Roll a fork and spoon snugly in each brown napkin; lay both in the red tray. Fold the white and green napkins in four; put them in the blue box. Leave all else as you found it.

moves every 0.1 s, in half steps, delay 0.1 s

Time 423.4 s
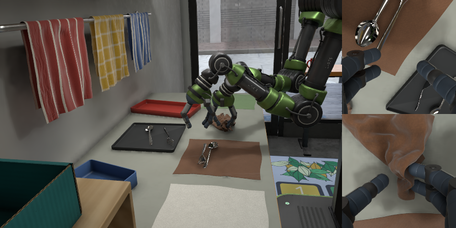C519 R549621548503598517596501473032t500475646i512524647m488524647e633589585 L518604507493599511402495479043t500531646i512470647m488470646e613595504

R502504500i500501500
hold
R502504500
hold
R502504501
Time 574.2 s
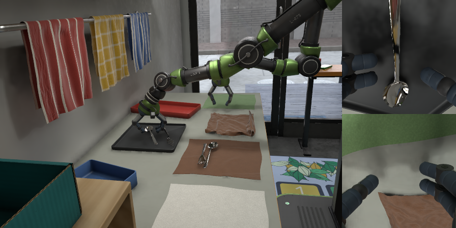C519 R558620619500600500595500468050t500466645i512533647m488533646e661577609 L470626548495599511401497484046t500532630i512469631m488469631e569543524

L506504509t500495500m500505500
L505508505500494498500t500495500i500505500m500505500
L505512505t500495500i500505500m500505500
L505510503t500498499i500502499m500502499
L505512503t500497500i500503500m500503500
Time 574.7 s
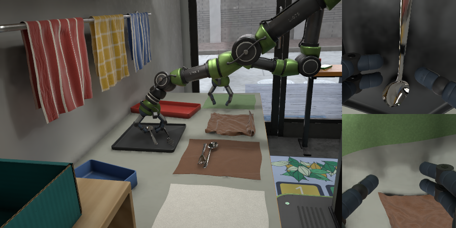C519 R558620619500600500595500468050t500466645i512533647m488533646e661577609 L471627550495599511403498475032t500525630i512476631m488476631e568540525

L507512503t500498500i500501500m500501500
L505510503t500496499i500502500m500503500
L505506503t500499500i500501500m500501500
L504504501t500498499i500502499m500502499
Lt500499501i500502500m500502500
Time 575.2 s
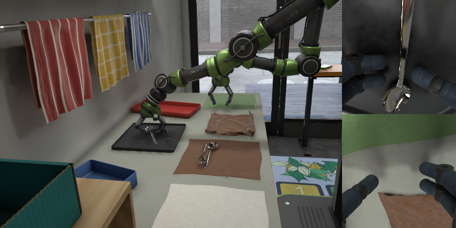C519 R558620619500600500595500468050t500466645i512533647m488533646e661577609 L471629550496599511403499475025t500521629i512479630m488479630e565537526

Lt500499500i500501500m500501500
L504500501t500497499i500502500m500502500
Lt500499500i500501500m500501500
Lt500497499i500502499m500502499
Lt500501501i500500501m500500501
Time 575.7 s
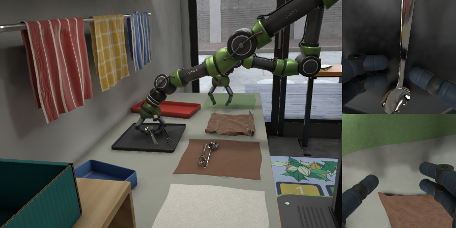C519 R558620619500600500595500468050t500466645i512533647m488533646e661577609 L471630550495599511403498475021t500519628i512481630m488481630e564535527

L506498501
Li500500501m500500501
hold
hold
hold
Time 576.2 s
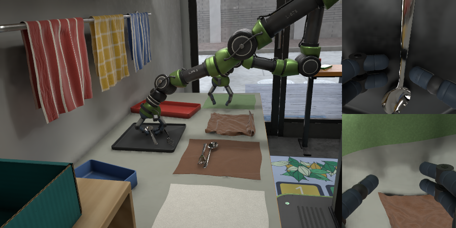C519 R558620619500600500595500468050t500466645i512533647m488533646e661577609 L471630550495599511403498475022t500520629i512481631m488481631e565536527

Lt500495500i500505500m500505500
hold
Lt500495500i500505500m500505500
Lt500495500i500505500m500505500
Lt500495500i500505500m500505500
Lt500495500i500505500m500505500
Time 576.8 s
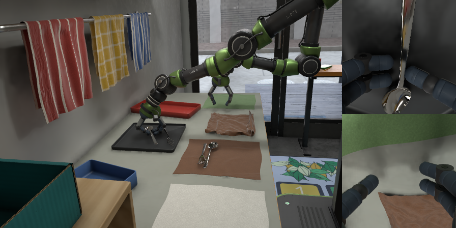C519 R558620619500600500595500468050t500466645i512533647m488533646e661577609 L471630550495599511403498475011t500515629i512486631m488486631e565536527

Lt500495500i500505500m500505500
Lt500495500i500505500m500505500
Lt500501500i500503500m500501500
Lt500499499i500501499m500501499
Lt500496498i500503498m500504498
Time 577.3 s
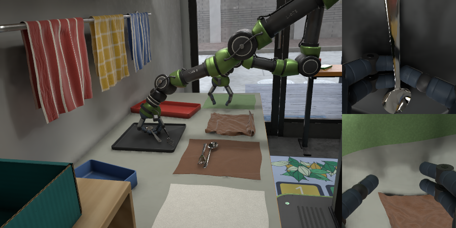C519 R558620619500600500595500468050t500466645i512533647m488533646e661577609 L471630550495599511403498475000t500508630i512493631m488492631e565536527

Lm500504498
hold
hold
hold
L504496501m500502499
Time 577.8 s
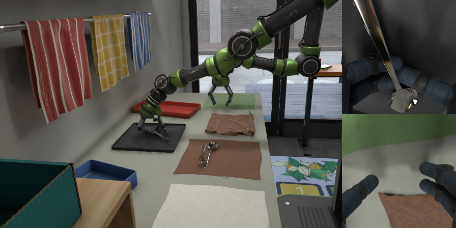C519 R558620619500600500595500468050t500466645i512533647m488533646e661577609 L471630550495599511403498475000t500505628i512495630m488495630e565536527

L504492501
L504490501
L504490501
L504490501
L504490501
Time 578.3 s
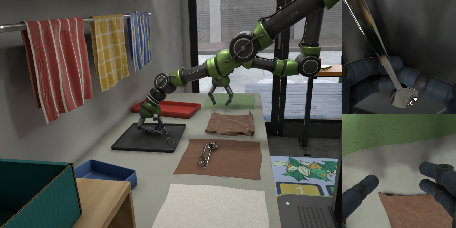C519 R558620619500600500595500468050t500466645i512533647m488533646e661577609 L471629550495599511403498475000t500505628i512495630m488495630e566538526

L504490501
L504490501
hold
L504496501m500501500
Li500501500
